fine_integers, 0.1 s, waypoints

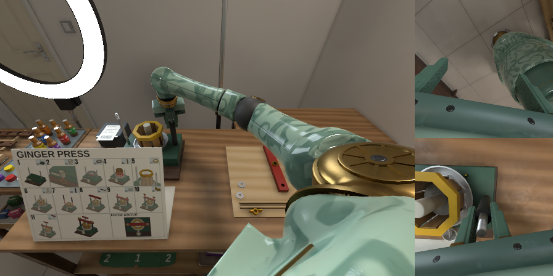R 610 -353 1003, 18 -11 -98, -51 -86 0, 22. L 154 336 781, -1 0 -100, 0 -100 0, 110. Base. Head -45 41. Camera 112 -59 1422, 53 -53 -66, -71 -71 0
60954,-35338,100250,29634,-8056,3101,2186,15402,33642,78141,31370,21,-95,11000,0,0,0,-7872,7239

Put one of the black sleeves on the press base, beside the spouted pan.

60987,-35335,100107,29660,-8115,3099,38,15403,33662,78157,31422,11,-12,11000,-49,-68,10,-7973,7291
